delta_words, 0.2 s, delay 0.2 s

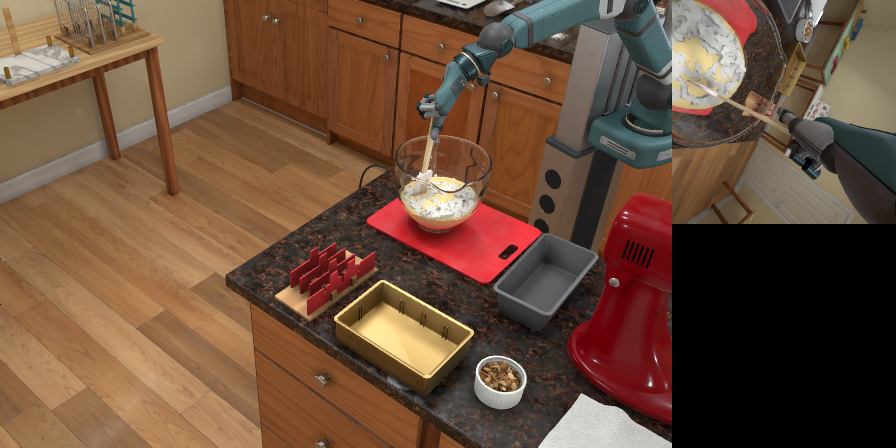R 169 708 1363, -84 48 26, -14 27 -95, 0, tips 66 95 79, 23 46 59, 5 45 53. Base. Camera 1915, 1 60 80, 100 -1 0

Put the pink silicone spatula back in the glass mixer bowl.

R right 45 up 1 near 34 tipnear 6 cw 2 tipright 6t499500500i500501498m500503499 B500500500
